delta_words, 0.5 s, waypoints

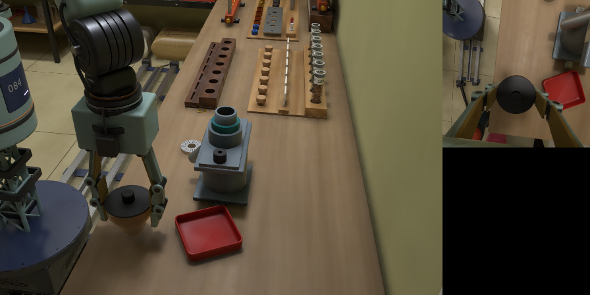R -168 579 616, 0 100 0, 99 0 -15, 88. Camera 637, 1 57 82, 100 -1 0

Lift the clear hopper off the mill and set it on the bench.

R down 1 open 20
